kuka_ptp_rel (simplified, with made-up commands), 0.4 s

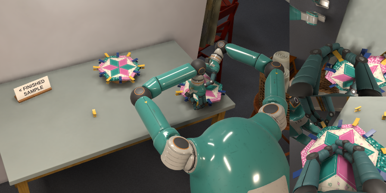R joints 105 71 -70 74 148 -91 5, 523 -171 886, -41 72 -56, 90 42 -12, 0, tips 0 -9 144, 12 1 146, -12 -1 142. L joints 120 30 -62 96 96 -98 -71, 419 -80 870, -7 -7 -99, 96 26 -9, 0, tips 0 7 145, 12 -3 145, -12 -10 148. Torso joints 323. Base. Camera -693 833 2182, 65 -36 -67, -45 -89 5

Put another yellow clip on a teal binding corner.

R: PTP_REL {A1 0.02, A2 0.02, A3 0.01, A4 0.10, A5 -0.01, A6 0.06, A7 0.07}
L: PTP_REL {A1 0.44, A2 -1.20, A3 -0.13, A4 -3.05, A5 -0.29, A6 -0.08, A7 -1.56}
L: GRIP(0.6)
L: SET_thumb({thumb_x 0.0, thumb_y -0.3, thumb_z -0.3})
L: SET_middle({middle_x 0.0, middle_y -0.8, middle_z 0.0})
